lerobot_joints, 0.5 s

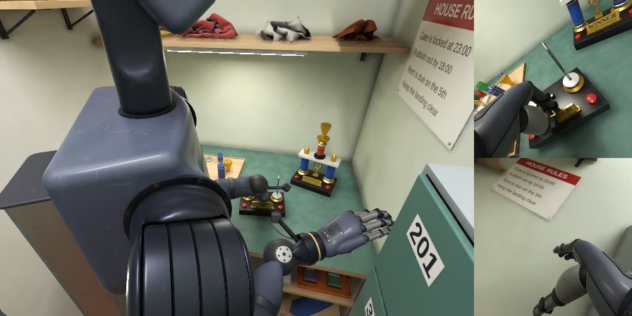R joints -11 13 -38 128 -70 -45 63, 469 -83 1138, 84 -2 -54, 54 -2 84, 96, tips 15 -12 123, 21 106 124, 4 106 125, -13 107 122, -28 104 102. L joints -12 13 -7 106 -27 -82 80, 397 342 865, 6 2 -100, -38 -92 -4, 0, tips 15 -41 124, 23 -54 126, 5 -55 125, -10 -43 56, -22 -42 51. Torso joints 880. Base. Camera 78 -361 1602, 24 80 -55, 96 -29 -1
{"right_j1.pos": -10.7, "right_j2.pos": 12.8, "right_j3.pos": -38.3, "right_j4.pos": 128.2, "right_j5.pos": -70.3, "right_j6.pos": -44.9, "right_j7.pos": 63.4, "right_grip.pos": 100, "right_thumb_x.pos": 15.0, "right_thumb_y.pos": -12.1, "right_thumb_z.pos": 123.0, "right_index_x.pos": 21.1, "right_index_y.pos": 105.7, "right_index_z.pos": 124.2, "right_middle_x.pos": 3.9, "right_middle_y.pos": 106.4, "right_middle_z.pos": 125.3, "right_ring_x.pos": -12.5, "right_ring_y.pos": 106.7, "right_ring_z.pos": 121.6, "right_little_x.pos": -28.2, "right_little_y.pos": 104.4, "right_little_z.pos": 102.2, "left_j1.pos": -11.6, "left_j2.pos": 12.7, "left_j3.pos": -6.6, "left_j4.pos": 105.9, "left_j5.pos": -27.0, "left_j6.pos": -81.8, "left_j7.pos": 80.0, "left_grip.pos": 0, "left_thumb_x.pos": 14.6, "left_thumb_y.pos": -41.3, "left_thumb_z.pos": 124.2, "left_index_x.pos": 23.1, "left_index_y.pos": -54.4, "left_index_z.pos": 125.5, "left_middle_x.pos": 5.3, "left_middle_y.pos": -54.7, "left_middle_z.pos": 124.6, "left_ring_x.pos": -9.8, "left_ring_y.pos": -42.7, "left_ring_z.pos": 56.2, "left_little_x.pos": -21.9, "left_little_y.pos": -41.6, "left_little_z.pos": 50.7, "t1.pos": 879.6, "forward.pos": 0.0, "left.pos": 0.0, "turn_left.pos": 0.0}

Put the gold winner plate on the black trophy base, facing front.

{"right_j1.pos": -10.6, "right_j2.pos": 12.7, "right_j3.pos": -38.3, "right_j4.pos": 128.1, "right_j5.pos": -70.3, "right_j6.pos": -44.9, "right_j7.pos": 63.4, "right_grip.pos": 100, "right_thumb_x.pos": 14.9, "right_thumb_y.pos": -12.0, "right_thumb_z.pos": 123.1, "right_index_x.pos": 21.1, "right_index_y.pos": 105.6, "right_index_z.pos": 124.3, "right_middle_x.pos": 3.9, "right_middle_y.pos": 106.3, "right_middle_z.pos": 125.3, "right_ring_x.pos": -12.6, "right_ring_y.pos": 106.7, "right_ring_z.pos": 121.6, "right_little_x.pos": -28.2, "right_little_y.pos": 104.3, "right_little_z.pos": 102.2, "left_j1.pos": -11.4, "left_j2.pos": 12.6, "left_j3.pos": -6.6, "left_j4.pos": 104.8, "left_j5.pos": -27.1, "left_j6.pos": -81.0, "left_j7.pos": 80.4, "left_grip.pos": 0, "left_thumb_x.pos": 17.6, "left_thumb_y.pos": -65.3, "left_thumb_z.pos": 113.2, "left_index_x.pos": 20.4, "left_index_y.pos": -40.8, "left_index_z.pos": 119.6, "left_middle_x.pos": 5.1, "left_middle_y.pos": -44.0, "left_middle_z.pos": 118.8, "left_ring_x.pos": -10.0, "left_ring_y.pos": -42.1, "left_ring_z.pos": 56.0, "left_little_x.pos": -21.5, "left_little_y.pos": -41.6, "left_little_z.pos": 50.7, "t1.pos": 879.5, "forward.pos": 0.0, "left.pos": 0.1, "turn_left.pos": 0.0}
